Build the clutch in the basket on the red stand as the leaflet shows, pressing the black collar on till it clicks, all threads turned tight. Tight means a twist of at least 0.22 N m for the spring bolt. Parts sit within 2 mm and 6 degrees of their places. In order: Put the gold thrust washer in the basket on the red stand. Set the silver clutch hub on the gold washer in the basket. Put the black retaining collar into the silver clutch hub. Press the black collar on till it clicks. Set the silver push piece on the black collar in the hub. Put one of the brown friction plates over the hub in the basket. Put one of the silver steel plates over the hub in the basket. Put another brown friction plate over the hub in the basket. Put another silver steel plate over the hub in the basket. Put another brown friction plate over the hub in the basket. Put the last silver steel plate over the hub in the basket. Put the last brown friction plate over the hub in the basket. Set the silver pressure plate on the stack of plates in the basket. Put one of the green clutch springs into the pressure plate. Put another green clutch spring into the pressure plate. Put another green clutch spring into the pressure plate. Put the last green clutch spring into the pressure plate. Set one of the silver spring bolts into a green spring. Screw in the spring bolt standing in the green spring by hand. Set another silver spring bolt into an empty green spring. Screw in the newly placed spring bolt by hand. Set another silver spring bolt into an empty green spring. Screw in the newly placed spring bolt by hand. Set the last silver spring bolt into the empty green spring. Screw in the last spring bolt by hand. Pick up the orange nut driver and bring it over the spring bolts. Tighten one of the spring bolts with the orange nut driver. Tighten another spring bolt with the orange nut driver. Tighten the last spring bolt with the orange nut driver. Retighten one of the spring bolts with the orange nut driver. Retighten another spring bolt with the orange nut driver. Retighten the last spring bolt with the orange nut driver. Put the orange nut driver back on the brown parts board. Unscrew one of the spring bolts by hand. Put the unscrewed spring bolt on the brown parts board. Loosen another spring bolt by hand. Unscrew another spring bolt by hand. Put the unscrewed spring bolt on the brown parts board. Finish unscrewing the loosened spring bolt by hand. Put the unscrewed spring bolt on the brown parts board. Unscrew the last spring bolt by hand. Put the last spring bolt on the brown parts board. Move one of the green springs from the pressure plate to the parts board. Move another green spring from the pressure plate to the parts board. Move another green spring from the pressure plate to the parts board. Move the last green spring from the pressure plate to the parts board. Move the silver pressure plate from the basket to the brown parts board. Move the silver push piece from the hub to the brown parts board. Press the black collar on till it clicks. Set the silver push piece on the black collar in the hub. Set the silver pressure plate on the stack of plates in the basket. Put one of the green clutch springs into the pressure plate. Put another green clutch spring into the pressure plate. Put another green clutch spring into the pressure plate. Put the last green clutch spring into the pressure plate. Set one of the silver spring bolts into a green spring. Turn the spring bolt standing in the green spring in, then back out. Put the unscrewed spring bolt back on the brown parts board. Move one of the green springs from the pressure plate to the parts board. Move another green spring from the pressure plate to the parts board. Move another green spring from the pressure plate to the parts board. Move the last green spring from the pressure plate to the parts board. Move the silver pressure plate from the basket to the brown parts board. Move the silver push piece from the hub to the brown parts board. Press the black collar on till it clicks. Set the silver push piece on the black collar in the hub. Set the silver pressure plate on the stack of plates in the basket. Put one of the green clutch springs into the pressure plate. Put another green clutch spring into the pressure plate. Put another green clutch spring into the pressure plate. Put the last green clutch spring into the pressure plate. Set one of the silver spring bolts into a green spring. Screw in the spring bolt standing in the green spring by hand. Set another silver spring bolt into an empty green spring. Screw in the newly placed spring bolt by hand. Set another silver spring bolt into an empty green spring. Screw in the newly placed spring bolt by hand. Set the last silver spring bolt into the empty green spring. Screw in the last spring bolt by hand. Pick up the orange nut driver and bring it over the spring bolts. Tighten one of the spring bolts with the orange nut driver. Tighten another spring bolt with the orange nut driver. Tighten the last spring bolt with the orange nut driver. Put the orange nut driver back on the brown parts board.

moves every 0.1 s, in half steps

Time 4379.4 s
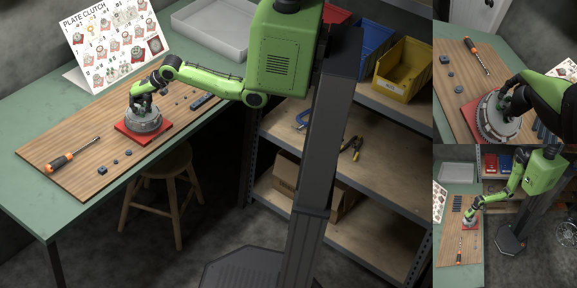C543 R451831650501600504403500523004t501534625i529561625m506544576r490541568e545790629

Rt501505499i498496499
Rt504506499i497494499
Rt505506499i495494499
Rt505503500
hold
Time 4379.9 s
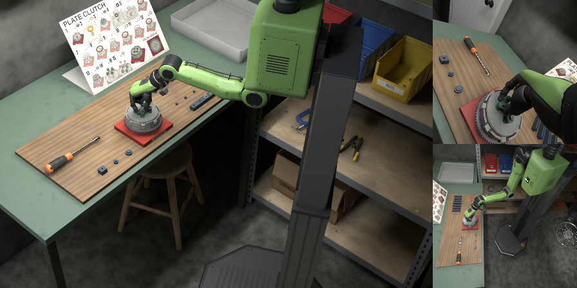C543 R451831651501600504403500522000t504538624i525557625m506544576r490541568e545790629

Ri499497499
hold
Ri499497499
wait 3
Rt504503500
Rt503503500
Rt499499500i501500500
Rt497497500i503503500
Rt498496500i503504500
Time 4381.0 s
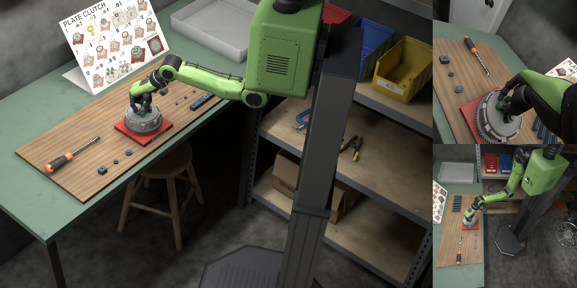C543 R451831650501600504403500522000t502536624i527558625m506544576r490541568e545790629

Rt502494500i499506500
Rt507493500i493506500
Rt511494500i489505500
Rt499500500i501500500
Rt501500500i499500500m500500499
